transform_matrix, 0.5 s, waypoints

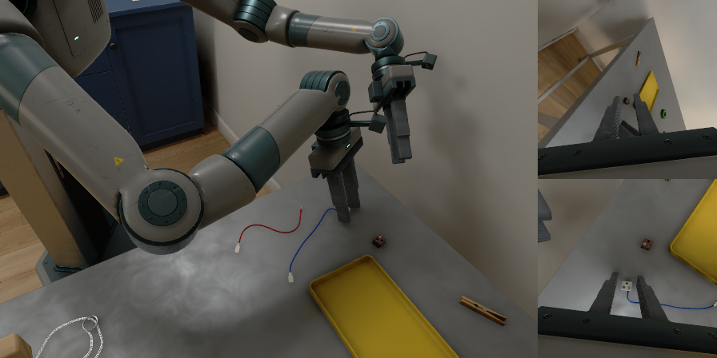R 706 -251 20, 32 -20 -93, -51 -86 1, 38. L 799 -184 118, 14 -81 -57, 0 -58 82, 26. Camera 549 -760 583, -2 72 -70, 100 6 4
right matrix: 0.800 -0.509 0.318 0.706 -0.469 -0.861 -0.198 -0.251 0.375 0.009 -0.927 0.020; gripper: 0.038
left matrix: 0.990 -0.002 0.144 0.799 0.117 -0.577 -0.808 -0.184 0.085 0.817 -0.571 0.118; gripper: 0.026

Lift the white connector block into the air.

right matrix: 0.799 -0.508 0.321 0.706 -0.473 -0.861 -0.185 -0.251 0.370 -0.005 -0.929 0.019; gripper: 0.000
